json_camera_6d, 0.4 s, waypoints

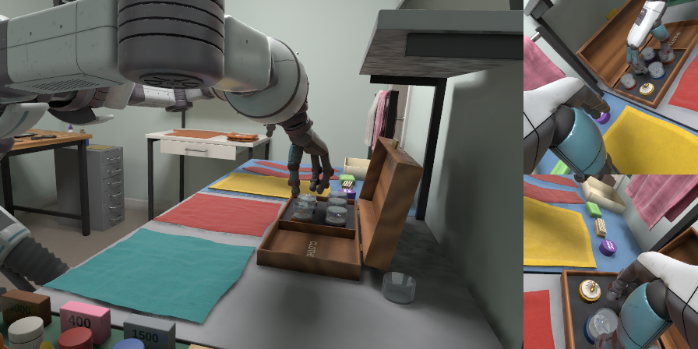R 117 33 957, -6 98 21, 77 -9 63, 54, tips 21 21 153, 30 94 155, 5 95 154. L 80 -132 1217, -5 97 22, -74 -19 65, 119, tips 22 14 152, 30 -130 154, 6 -130 154. Camera 1096, 6 -97 -22
{"right": {"position": [0.117, 0.033, 0.957], "rotation": [-0.636, -0.199, 0.745, 0.769, -0.091, 0.633], "gripper": 0.054, "thumb": [0.021, 0.021, 0.153], "index": [0.030, 0.094, 0.155], "middle": [0.005, 0.095, 0.154]}, "left": {"position": [0.080, -0.132, 1.217], "rotation": [-0.675, 0.125, -0.727, -0.735, -0.186, 0.651], "gripper": 0.119, "thumb": [0.022, 0.014, 0.152], "index": [0.030, -0.130, 0.154], "middle": [0.006, -0.130, 0.154]}}

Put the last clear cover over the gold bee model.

{"right": {"position": [0.096, 0.053, 0.798], "rotation": [-0.358, -0.276, 0.892, 0.931, -0.030, 0.365], "gripper": 0.065, "thumb": [0.021, 0.015, 0.153], "index": [0.030, 0.101, 0.155], "middle": [0.005, 0.101, 0.154]}, "left": {"position": [0.080, -0.132, 1.217], "rotation": [-0.675, 0.125, -0.727, -0.735, -0.186, 0.651], "gripper": 0.119, "thumb": [0.022, 0.014, 0.152], "index": [0.030, -0.130, 0.154], "middle": [0.006, -0.130, 0.154]}}
